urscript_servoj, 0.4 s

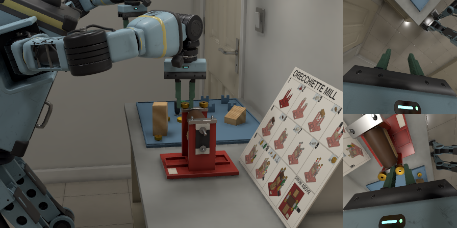R joints 131 62 -97 104 -81 95 141, 483 -352 166, 0 0 -100, -99 16 0, 22. L joints 147 77 -96 115 -72 109 -22, 384 401 254, 0 0 -100, -89 -45 -1, 47. Torso joints 424. Base. Camera 279 -1715 543, 12 95 -28, 99 -12 -1
servoj([2.2812, 1.0829, -1.6985, 1.8087, -1.4167, 1.6574, 2.4538]) # right
rq_move(203) # right
servoj([2.5699, 1.3380, -1.6810, 2.0155, -1.2590, 1.9091, -0.3843]) # left
rq_move(146) # left
set_torso([0.424])
set_base([0.000, 0.000, 0.0000])

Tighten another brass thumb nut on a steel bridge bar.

servoj([2.2804, 1.0832, -1.6974, 1.8091, -1.4172, 1.6579, 2.4406]) # right
rq_move(173) # right
set_base([0.000, 0.000, -0.0002])
